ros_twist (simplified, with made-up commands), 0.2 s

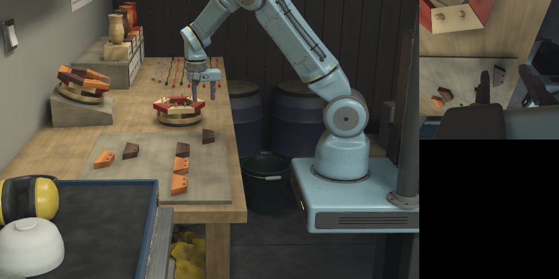R 467 -293 121, 0 1 -100, -97 -24 0, 48. Camera 429 1436 603, 0 -94 -34, -100 0 0

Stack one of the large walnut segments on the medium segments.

twist: {linear: {x: -0.037, y: 0.211, z: -0.043}, angular: {x: -0.01, y: 0.01, z: -0.58}}
gripper: {position: 0.048}
